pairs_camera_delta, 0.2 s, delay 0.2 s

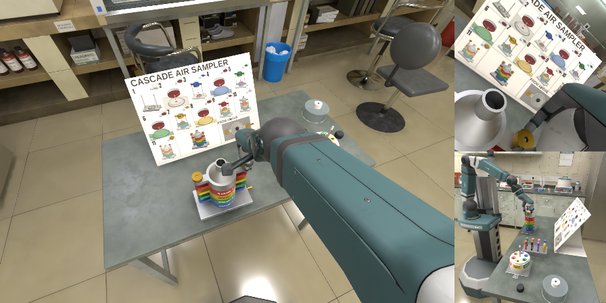R 44 26 546, 0 61 79, -22 -77 60, 13, tips 16 27 124, 15 67 125, 7 44 70. Base. Head 70 52. Camera 1422, 0 -62 -79

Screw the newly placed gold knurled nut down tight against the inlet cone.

position x=+0 y=+0 z=+0 rotation rx=-0.1 ry=+0.0 rz=+0.0 grip=-3 thumb thumb_x=-17 thumb_y=+3 thumb_z=+0 index index_x=+17 index_y=-4 index_z=+0 middle middle_x=+0 middle_y=+0 middle_z=-1
